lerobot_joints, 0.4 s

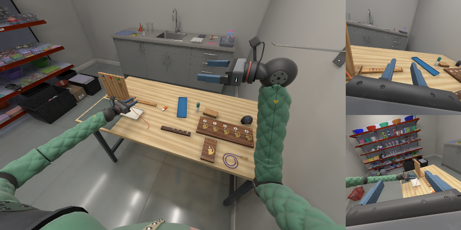R joints 32 15 -9 136 -106 78 -8, 601 -32 538, 30 94 -16, 95 -30 1, 110. L joints 13 55 -26 100 -31 7 -95, 829 411 162, 87 -50 -6, -50 -87 0, 40. Torso joints 771. Camera 141 17 753, 70 11 -71, 16 -99 0
{"right_j1.pos": 32.3, "right_j2.pos": 14.9, "right_j3.pos": -9.3, "right_j4.pos": 135.9, "right_j5.pos": -105.7, "right_j6.pos": 78.3, "right_j7.pos": -7.9, "right_grip.pos": 100, "left_j1.pos": 12.6, "left_j2.pos": 55.1, "left_j3.pos": -26.3, "left_j4.pos": 99.8, "left_j5.pos": -30.9, "left_j6.pos": 6.9, "left_j7.pos": -95.2, "left_grip.pos": 36, "t1.pos": 771.3}

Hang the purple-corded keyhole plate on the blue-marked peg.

{"right_j1.pos": 32.4, "right_j2.pos": 14.9, "right_j3.pos": -9.2, "right_j4.pos": 136.0, "right_j5.pos": -105.6, "right_j6.pos": 78.3, "right_j7.pos": -7.8, "right_grip.pos": 100, "left_j1.pos": 28.4, "left_j2.pos": 61.3, "left_j3.pos": -47.8, "left_j4.pos": 102.5, "left_j5.pos": -40.8, "left_j6.pos": 21.1, "left_j7.pos": -79.7, "left_grip.pos": 36, "t1.pos": 770.9}
